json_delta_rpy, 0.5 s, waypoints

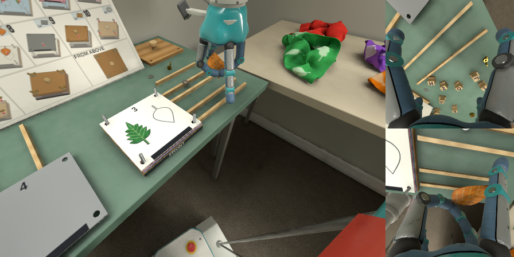R 380 -240 889, 0 -1 -100, -35 -94 1, 0, tips 0 -5 111, 85 0 118, 0 6 113, -84 0 118. L 295 343 929, 0 0 -100, -94 -35 0, 126, tips 0 86 115, 85 0 115, 0 -86 115, -86 0 115. Base. Head -30 50. Camera 143 -38 1074, 56 -32 -77, -50 -87 0

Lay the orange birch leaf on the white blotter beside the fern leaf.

{"right": {"position": {"x": 17.6, "y": 54.7, "z": 2.2}, "rotation": {"roll": -0.1, "pitch": -1.0, "yaw": -55.2}, "thumb": {"thumb_x": 0.0, "thumb_y": 3.2, "thumb_z": -3.0}, "index": {"index_x": 3.4, "index_y": 0.0, "index_z": -2.7}, "middle": {"middle_x": 0.0, "middle_y": -6.5, "middle_z": -4.6}, "ring": {"ring_x": -3.8, "ring_y": 0.0, "ring_z": -3.3}}, "left": {"thumb": {"thumb_x": 0.0, "thumb_y": -0.2, "thumb_z": -0.5}, "index": {"index_x": 0.3, "index_y": 0.0, "index_z": -0.2}, "middle": {"middle_x": 0.0, "middle_y": 0.3, "middle_z": -0.2}, "ring": {"ring_x": 0.7, "ring_y": 0.0, "ring_z": 0.2}}}
